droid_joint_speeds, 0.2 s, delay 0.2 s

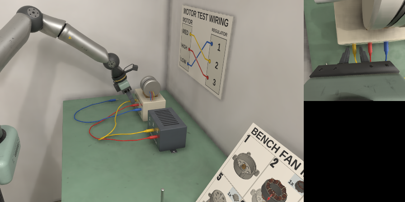R joints 29 58 -46 91 52 29 -5, 333 -587 60, 0 -42 -91, -100 0 0, 30. Torso joints 545. Camera -796 -330 606, 86 -28 -43, -30 -95 2

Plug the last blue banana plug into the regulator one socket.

[-0.14, -0.15, -0.12, 0.10, -0.09, 0.08, 0.08, 0.73, 0.000]
